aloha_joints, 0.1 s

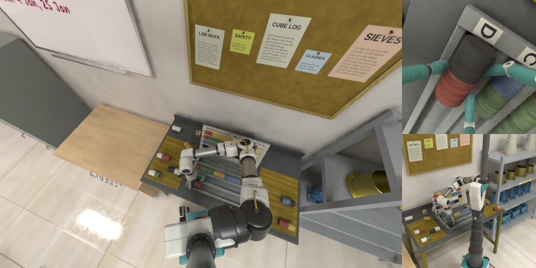R joints 66 23 -100 104 -110 88 -66, 308 -25 53, -13 -17 -98, 87 -49 -3, 46, tips 0 -36 199, 22 14 198, -22 14 198. Torso joints 510. Base. Head -10 59. Camera 44 -17 1191, 50 -8 -86, -17 -99 0
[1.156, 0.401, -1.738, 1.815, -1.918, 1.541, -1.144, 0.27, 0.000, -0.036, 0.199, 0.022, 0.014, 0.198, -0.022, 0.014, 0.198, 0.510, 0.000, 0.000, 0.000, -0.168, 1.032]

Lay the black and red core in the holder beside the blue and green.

[1.145, 0.398, -1.745, 1.803, -1.929, 1.528, -1.148, 0.18, 0.000, -0.012, 0.193, 0.016, -0.003, 0.194, -0.017, -0.002, 0.194, 0.510, 0.000, 0.000, 0.000, -0.168, 1.032]
